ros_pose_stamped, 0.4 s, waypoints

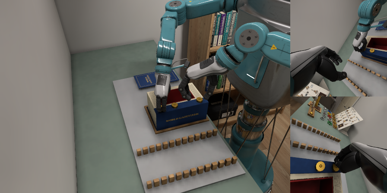R 531 60 132, 0 1 -100, 55 83 1, 0, tips 18 50 118, 23 59 124, 6 57 123. L 483 229 311, 0 0 -100, -90 43 0, 35, tips 16 -22 124, 24 -72 126, 7 -72 125. Base. Camera 756 698 748, -18 -75 -64, -96 28 -5
right_pose: {position: {x: 0.5312, y: 0.0596, z: 0.1322}, orientation: {x: 0.287, y: 0.958, z: 0.006, w: 0.001}}
right_gripper: {position: 0.0000}
right_thumb: {thumb_x: 0.0182, thumb_y: 0.0504, thumb_z: 0.1178}
right_index: {index_x: 0.0226, index_y: 0.0587, index_z: 0.1240}
right_middle: {middle_x: 0.0063, middle_y: 0.0570, middle_z: 0.1225}
left_pose: {position: {x: 0.4830, y: 0.2295, z: 0.3108}, orientation: {x: 0.534, y: -0.845, z: 0.002, w: 0.001}}
left_gripper: {position: 0.0351}
left_thumb: {thumb_x: 0.0155, thumb_y: -0.0217, thumb_z: 0.1243}
left_index: {index_x: 0.0238, index_y: -0.0716, index_z: 0.1257}
left_middle: {middle_x: 0.0066, middle_y: -0.0720, middle_z: 0.1254}
base: {forward: 0.0000, left: 0.0000, turn_left: 0.000}

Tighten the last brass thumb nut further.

right_pose: {position: {x: 0.5332, y: 0.0510, z: 0.1262}, orientation: {x: 0.291, y: 0.957, z: -0.001, w: 0.000}}
right_gripper: {position: 0.0419}
right_thumb: {thumb_x: 0.0141, thumb_y: 0.0135, thumb_z: 0.1241}
right_index: {index_x: 0.0236, index_y: 0.0717, index_z: 0.1259}
right_middle: {middle_x: 0.0065, middle_y: 0.0728, middle_z: 0.1252}
left_pose: {position: {x: 0.4836, y: 0.2280, z: 0.3108}, orientation: {x: 0.532, y: -0.847, z: 0.000, w: 0.003}}
left_gripper: {position: 0.0353}
left_thumb: {thumb_x: 0.0153, thumb_y: -0.0214, thumb_z: 0.1243}
left_index: {index_x: 0.0238, index_y: -0.0715, index_z: 0.1257}
base: {forward: -0.0004, left: 0.0003, turn_left: 0.001}
